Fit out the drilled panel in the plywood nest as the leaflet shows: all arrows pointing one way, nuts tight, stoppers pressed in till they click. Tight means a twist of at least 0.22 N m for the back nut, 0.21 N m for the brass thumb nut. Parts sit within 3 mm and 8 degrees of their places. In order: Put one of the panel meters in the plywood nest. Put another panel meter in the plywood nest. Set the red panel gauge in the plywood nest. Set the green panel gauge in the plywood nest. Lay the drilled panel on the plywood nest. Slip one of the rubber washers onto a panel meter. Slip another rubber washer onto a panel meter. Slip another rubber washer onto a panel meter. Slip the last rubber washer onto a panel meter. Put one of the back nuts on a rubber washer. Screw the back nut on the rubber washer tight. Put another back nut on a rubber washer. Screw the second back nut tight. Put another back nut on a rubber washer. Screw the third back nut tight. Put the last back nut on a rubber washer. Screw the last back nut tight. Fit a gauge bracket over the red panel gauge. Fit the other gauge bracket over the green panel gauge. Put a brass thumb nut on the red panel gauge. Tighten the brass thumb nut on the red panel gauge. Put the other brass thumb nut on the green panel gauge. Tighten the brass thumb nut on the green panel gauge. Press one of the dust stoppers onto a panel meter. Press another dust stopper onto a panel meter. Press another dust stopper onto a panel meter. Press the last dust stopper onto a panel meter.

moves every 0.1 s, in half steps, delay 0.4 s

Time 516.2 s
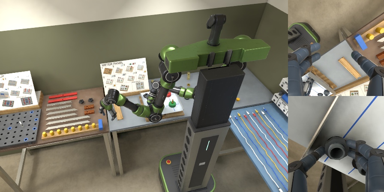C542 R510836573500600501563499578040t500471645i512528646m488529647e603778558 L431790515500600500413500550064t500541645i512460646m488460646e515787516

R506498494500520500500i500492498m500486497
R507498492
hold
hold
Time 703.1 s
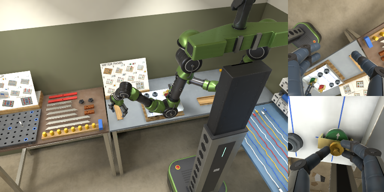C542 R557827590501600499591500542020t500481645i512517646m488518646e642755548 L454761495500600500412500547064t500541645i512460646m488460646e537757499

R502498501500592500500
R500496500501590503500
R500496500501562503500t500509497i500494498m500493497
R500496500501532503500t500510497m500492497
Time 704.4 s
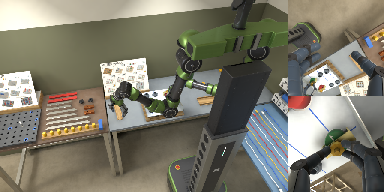C542 R557827590499600499593500464019t500482644i512518646m488519646e648758541 L454761495500600500412500547064t500541645i512460646m488460646e537757499

R504494498502426501500t500496500i500503500m500504500
R502496497500392500500t500494500i500505500m500506499
R502498497501370503500t500494501m500504500
R499498497501358503500
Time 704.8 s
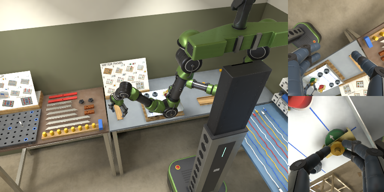C542 R557827590499600499594500466022t500481645i512520646m488520647e647757542 L454761495500600500412500547064t500541645i512460646m488460646e537757499

R501498498500352504500
R499496497498350503500
R502496497499348502500
R503496495497348501500
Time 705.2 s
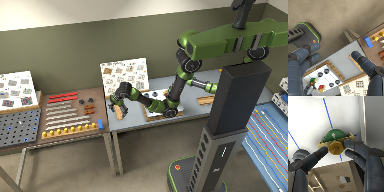C542 R557826590501600500599499514034t500474645i512525646m488526646e645757545 L454761495500600500412500547064t500541645i512460646m488460646e537757499

R505496496498350499500
R506496497498350499500
R506496497499350497500
R505498499501350498500
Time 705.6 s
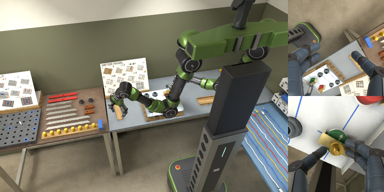C542 R557827590499600501558500581036t500473646i512526646m488527647e636752553 L454761495500600500412500547064t500541645i512460646m488460646e537757499

R505496499501350498500
R505496499501350498500
R505496499501350498500
R505498499502350497500
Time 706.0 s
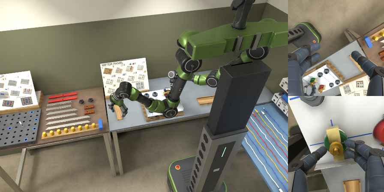C542 R557826590498600500480500598037t500473646i512526646m488527647e623744560 L454761495500600500412500547064t500541645i512460646m488460646e537757499

R504498500504350498500
R504498500504350498500
R504498500504350500500
R504498500504350500500
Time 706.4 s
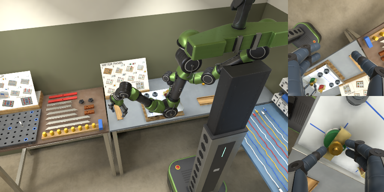C542 R557826590498600499415499552037t500473646i512526646m488527647e614739560 L454761495500600500412500547064t500541645i512460646m488460646e537757499

R504498500504350500500
R504498500504350500500
R503498502504350500500
R502498501505348503500
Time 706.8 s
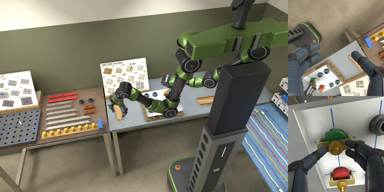C542 R557826590498600498404498474037t500473646i512526646m488527647e616743553 L454761495500600500412500547064t500541645i512460646m488460646e537757499

R502498501505348503500
R502498501505350503500
R500498500504354505500
R499498502504380505500
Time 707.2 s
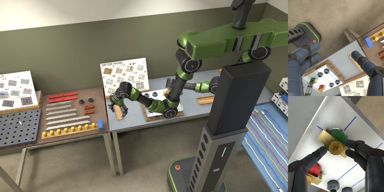C542 R557826590500600497453497412037t500473646i512526646m488527647e628751545 L454761495500600500412500547064t500541645i512460646m488460646e537757499

R499498502503422506500
hold
hold
hold
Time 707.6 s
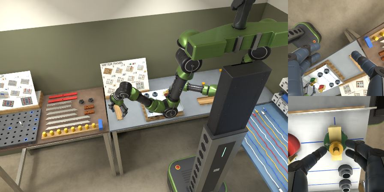C542 R557827590501600498533497406037t500473646i512526646m488527647e641756541 L454761495500600500412500547064t500541645i512460646m488460646e537757499

hold
hold
R503500499501500498500t500504500i500497501m500496500
Rt500505500i500496501m500495500
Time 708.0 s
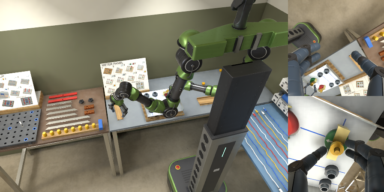C542 R557827590500600499563500422037t500473646i512526646m488527647e646757540 L454761495500600500412500547064t500541645i512460646m488460646e537757499

R501500498501502498500t500505500i500496500m500495500
R501500498502510501500t500505500i500494500m500495500
R504500498500546500500t500503499i500497499m500497499
R505500499500588500500t500513495i500490497m500490497
R504498500500622500500t500517493i500487495m500487495
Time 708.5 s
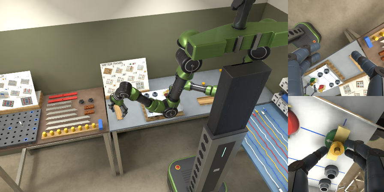C542 R557827590500600499563500422033t500474646i512525647m488525647e645757540 L454761495500600500412500547064t500541645i512460646m488460646e537757499

R504498500503640499500t500518492i500487495m500487495
R503498499503648499500m500488496
R504496498503650499500t500518493i500487496m500487496
R504496498501650498500
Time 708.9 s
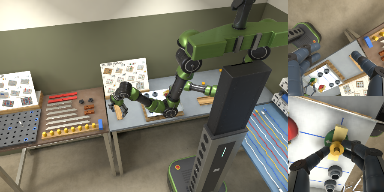C542 R557827590500600499553499415023t500480645i512520646m488520646e644757541 L454761495500600500412500547064t500541645i512460646m488460646e537757499

R504496498501650498500t500519492i500486495
R504496498499650497500
R504496498499650497500t500517493i500487496
R502496497499650497500
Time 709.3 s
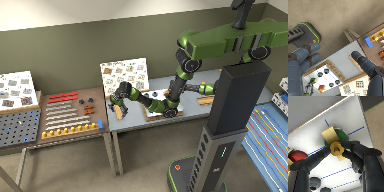C542 R557827590499600499471499404018t500482644i512517645m488518645e632753544 L454761495500600500412500547064t500541645i512460646m488460646e537757499

R502496497499650497500
R502496497498650499500t500516494i500489496m500489496
R502496497498650499500
R502498497497650501500t500515494m500490497
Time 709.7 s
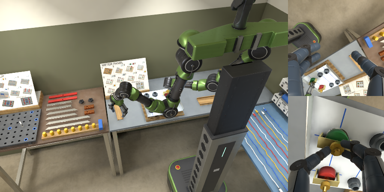C542 R558827590499600500410499456018t500482644i512517645m488518646e619745550 L454761495500600500412500547064t500541645i512460646m488460646e537757499

R501496498497650501500
R501498498496652502500t500515495
R501496498496652502500i500490497
R501498498496652502500
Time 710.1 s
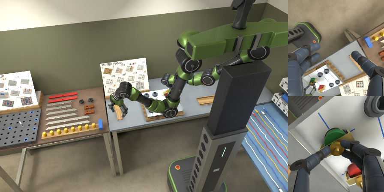C542 R558827590499600501406499535018t500481644i512517646m488517646e613739558 L454761495500600500412500547064t500541645i512460646m488460646e537757499

R499498497496650502500t500514495i500491497m500491497
R500498500498650503500t500513495m500492497
R500498500498652503500t500512496i500492497
R500496500500652504500m500493498
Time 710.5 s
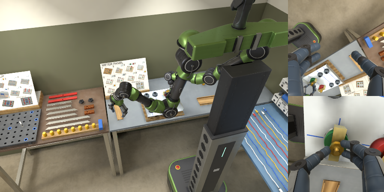C542 R557827590500600502462499592019t500481644i512517646m488517646e619742561 L454761495500600500412500547064t500541645i512460646m488460646e537757499

R500496500500652504500t500511496i500493497
R500498500500652504500
R500498500500650504500
R502496501501644505500
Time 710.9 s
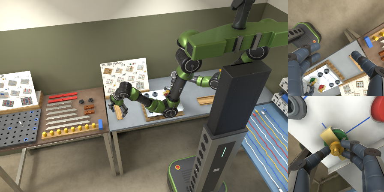C542 R557827590502600501541499591019t500481645i512517646m488517646e631750556 L454761495500600500412500547064t500541645i512460646m488460646e537757499

R502496501502636504500
R500496500504610505500t500513495i500492497
R500496500504570505500
hold
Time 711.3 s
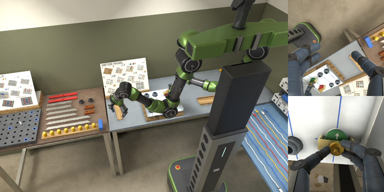C542 R557827590502600499595498532019t500481645i512517646m488518646e642756547 L454761495500600500412500547064t500541645i512460646m488460646e537757499

Rt500513495i500491497m500491497
hold
hold
hold
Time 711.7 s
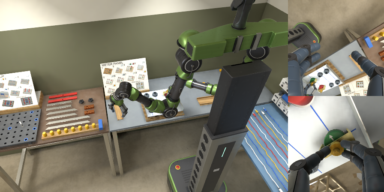C542 R557827590501600499595499469019t500481644i512517645m488518646e647757542 L454761495500600500412500547064t500541645i512460646m488460646e537757499

hold
hold
R502494501
hold
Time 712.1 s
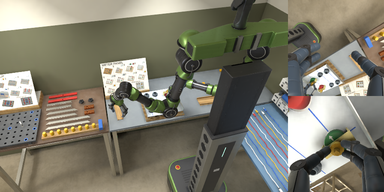C542 R557827590500600500593500464019t500481644i512518646m488518646e648758541 L454761495500600500412500547064t500541645i512460646m488460646e537757499

hold
R502494501500498500500t500510497i500493498m500493498
R502494501500496500500t500503499i500497499m500498499
R503492499t500499500i500501500m500501500
R503492499500492500500t500498500i500502500m500502500
R503492499500462500500t500497500i500503500m500502500
R504496498500426500500t500496500i500503500m500503500
R504498498500392500500t500494500i500505500m500506499
R502498497499370502500t500495501i500505500m500505500
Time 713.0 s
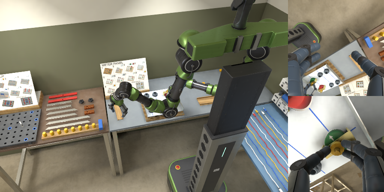C542 R557827590500600500594500465021t500481645i512519646m488520646e647757541 L454761495500600500412500547064t500541645i512460646m488460646e537757499

R499496497499358502500t500496501
R499496497498354503500
R499496497498352503500
R502498497497350501500
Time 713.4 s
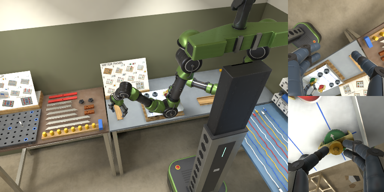C542 R557826590501600500600499496030t500476645i512523646m488524646e646757543 L454761495500600500412500547064t500541645i512460646m488460646e537757499

R503498495498350499500
R505496496498350499500
R505496496498352499500
R506496497498352496500
